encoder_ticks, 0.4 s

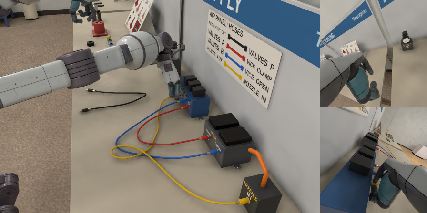R joints 132 -1 -114 36 -97 108 -41, 966 -80 32, 11 -7 -99, -27 -96 4, 1, tips 24 43 133, 27 71 136, 9 56 79. L joints 153 69 -89 116 75 -97 68, 677 377 282, 0 0 -100, -90 -44 0, 13, tips 24 -35 133, 26 -82 135, 8 -54 93. Torso joints 305. Base. Camera 515 -1001 678, 31 77 -56, 92 -38 -1
3546,2032,756,2455,944,3275,1587,1,24,43,133,27,71,136,9,56,79,3784,2832,1035,3368,2902,939,2827,13,24,-35,133,26,-82,135,8,-54,93,305,0,0,2048

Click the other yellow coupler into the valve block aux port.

3566,2078,763,2575,946,3274,1632,0,25,53,129,29,60,129,9,56,79,3784,2832,1035,3368,2902,939,2827,13,24,-34,134,26,-82,136,8,-54,93,305,0,0,2048
